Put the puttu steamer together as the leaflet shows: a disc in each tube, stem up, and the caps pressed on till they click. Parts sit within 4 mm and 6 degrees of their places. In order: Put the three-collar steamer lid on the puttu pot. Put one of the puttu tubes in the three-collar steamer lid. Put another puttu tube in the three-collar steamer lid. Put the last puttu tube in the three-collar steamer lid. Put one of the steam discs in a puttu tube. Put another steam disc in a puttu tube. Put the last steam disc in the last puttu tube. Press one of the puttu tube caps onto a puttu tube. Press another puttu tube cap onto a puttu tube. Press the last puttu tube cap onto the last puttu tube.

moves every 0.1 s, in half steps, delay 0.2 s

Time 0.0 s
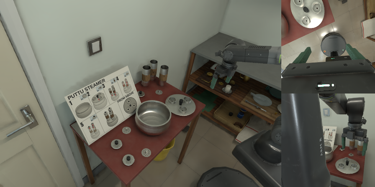C542 R622664460500600500589500546110e674565394

hold
R502500499 B501503500
B504511500
B508521500
B512532500
B516541500
B519548500
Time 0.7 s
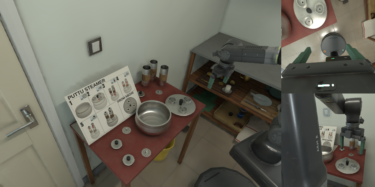C542 R614664459500600500589500546110e665565393

B521554500
B523559500
B524561500
B524562500
B523561500
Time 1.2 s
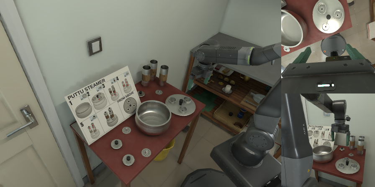C542 R582664455500600500589500546110e633565390

B522557501
B520552501
B518545500
B514537500
B510528500
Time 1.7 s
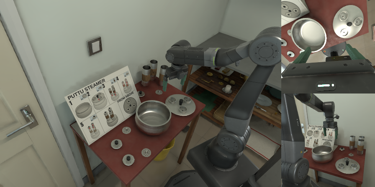C542 R550664451500600500589500546110e602565386

B507517500
B503507500
hold
hold
hold
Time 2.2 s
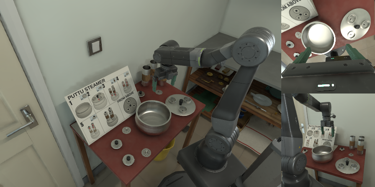C542 R541664450500600500589500546110e593565385

hold
hold
hold
R506490501
R512486507500500500460
R525504517500498500460
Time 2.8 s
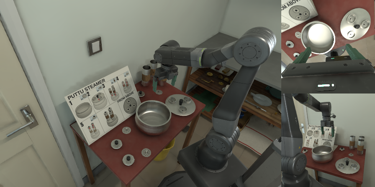C542 R541664450500600500589500546110e593565385

R537528528500498500460
R551552538500494500500
R560566544500490500460
R563572545502490499472
R563572545502490499500
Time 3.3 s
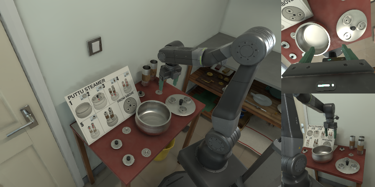C542 R551671457500600499587500550063e591566390

R562572543502490499500
R562572543502488499500
R562574543500488500500
R561574542500490500500
R557576539502492499500
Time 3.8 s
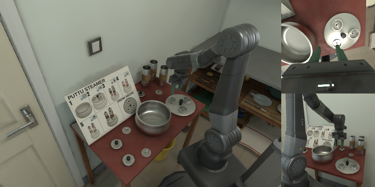C542 R568691469500600499581500558046e586570407

R552574535
R534562523
R517546511
R507524503
hold
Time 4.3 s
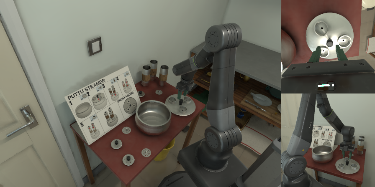C542 R580710479500600499579500562046e584577425

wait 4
R501498497
hold
hold
hold
R501512497
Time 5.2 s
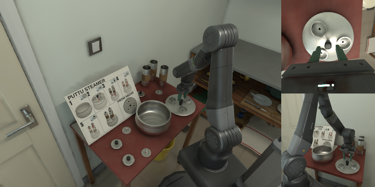C542 R580711479500600500579500562046e584577425

R501526497501498502500
R501534497
R500530500
R499518498
hold
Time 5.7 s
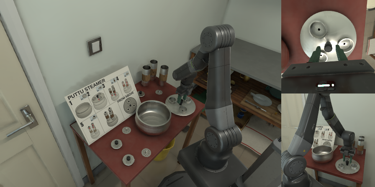C542 R580718479500600500578500562046e582580430

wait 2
R502498499500500500460
R502498499500500500460
R502498499500500500460
hold
R499500498500500500460
hold
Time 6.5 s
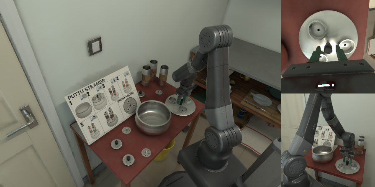C542 R581719479500600500578500562030e582581431

R501490497
R499472496
R496446491500502500500
R493418483500504500500
R490404473500510500500
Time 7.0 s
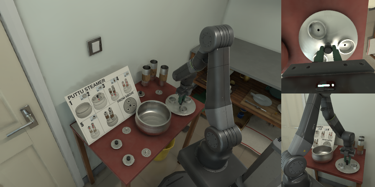C542 R580715478500600500578500562025e583578426

R481402464500516500500
R469414453500520500500
R456432443500524500500
R443452435500524500500
R434474428500522500500
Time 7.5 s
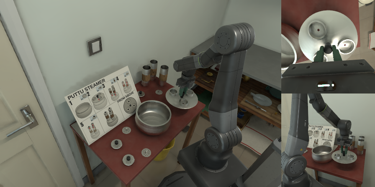C542 R575692469500600500586500551025e589568402

R428490427501518502500
R428500427501512502500
R437504441498506501500
R451506458
R469506478
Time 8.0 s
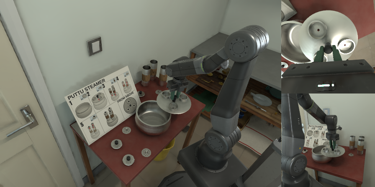C542 R557687450500600501593499536025e589566390

hold
hold
R502498499
hold
hold
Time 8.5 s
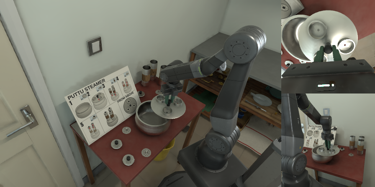C542 R551689446500600500593500536025e588566390

R483498492
R464498485
R437498477
R421498471500502500500
R423504469
R438512474501500502500
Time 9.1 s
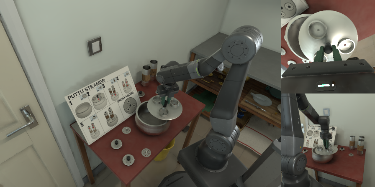C542 R541689442500600500593500536025e583567391

R464518485
R488522496
R500522500
R503518501
R502508499
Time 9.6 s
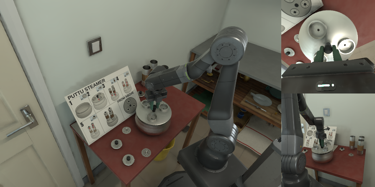C542 R530694438500600500594500535025e575569393

hold
hold
R502502499500500500519
hold
hold
hold
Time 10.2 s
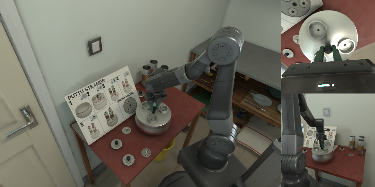C542 R530696438500600501594500535033e574569393

R502496499
R503480501
R501464502
R500456512
R498458530500500500532
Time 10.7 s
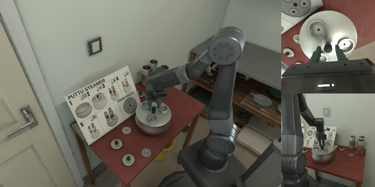C542 R530692438500600501594500535044e577568392

R496466560
R494476585500496500500
R491484599500494500500
R489486603500492500500
R489488603503492501500
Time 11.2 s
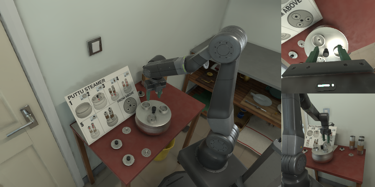C542 R528684456500600500593500537076e575570398

R491488604503492501500
R493488603503492501500
R490490602503490501500
R490490602503490501500
R490490602503492501500
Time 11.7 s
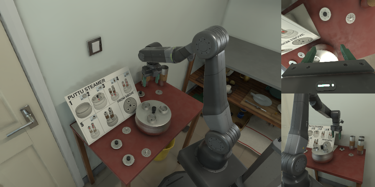C542 R525681484499600501589500545076e568577414

R490490602503492501500
R490490602503490501500
R491492604504492502500
R492494601502492503500
R491498596501494502500
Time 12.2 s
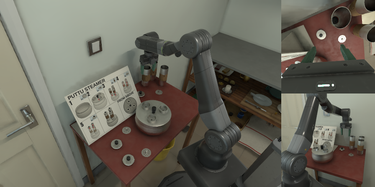C542 R522679513498600503585500552076e561589432

R492504586
R495514558
R498520530
R499514510
hold
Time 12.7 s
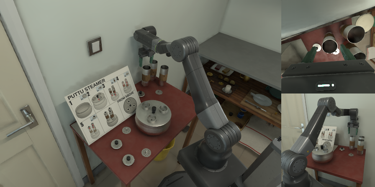C542 R520681532498600502584500555076e557603447

hold
hold
R508506490
R513516484
R513526487
R506532494
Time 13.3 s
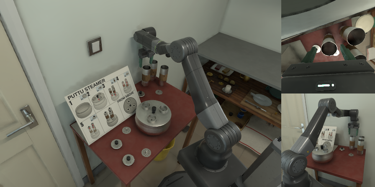C542 R521683531498600503584500555076e557602446

R503534498
R502528499
R501516497
hold
hold
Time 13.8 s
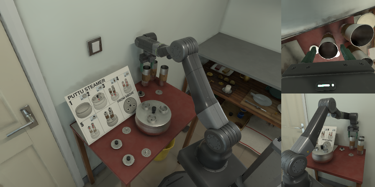C542 R522691530498600503584500555076e557603447

hold
R502498499500498500460
R502498499500498500460
R502498499500500500460
R502498499500502500460
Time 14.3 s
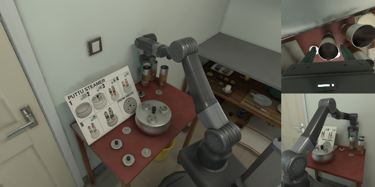C542 R522692530498600503583500555066e557603447

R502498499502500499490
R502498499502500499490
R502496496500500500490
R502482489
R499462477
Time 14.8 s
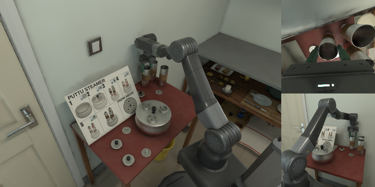C542 R522692530498600503584500555057e557603447

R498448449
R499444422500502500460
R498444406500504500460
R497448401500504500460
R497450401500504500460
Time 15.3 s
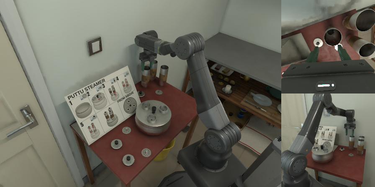C542 R521679515498600503584500554042e561590434

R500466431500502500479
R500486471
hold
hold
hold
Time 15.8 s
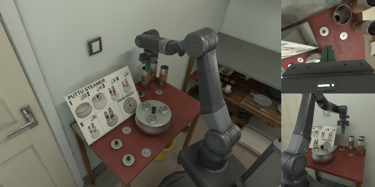C542 R521672501498600504585500552000e564582422

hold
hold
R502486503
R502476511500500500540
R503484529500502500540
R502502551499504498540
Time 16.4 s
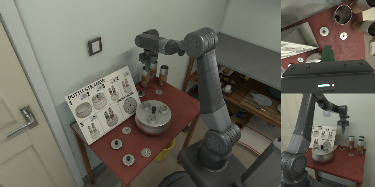C542 R521671501498600504585500552000e565582423

R503520574496506498540
R503530589494508499540
R504538586496508498540
R504540572499506498532
R504538543
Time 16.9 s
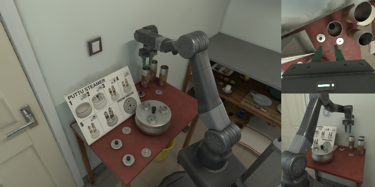C542 R521674519500600500588500548054e559595439

R502534518
R501520504
R500506500500500500500
R502498499
R502498499
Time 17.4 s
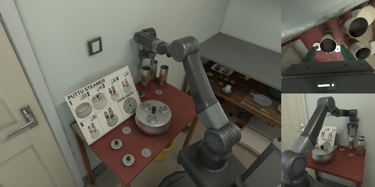C542 R521683528500600500589500546076e557601445

hold
hold
R502508499
R502518499
R502526499
R501530497
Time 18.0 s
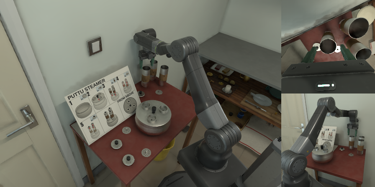C542 R521685528500600500589500546076e557602446

R501530497
R502522499
R503510498
hold
R501498497
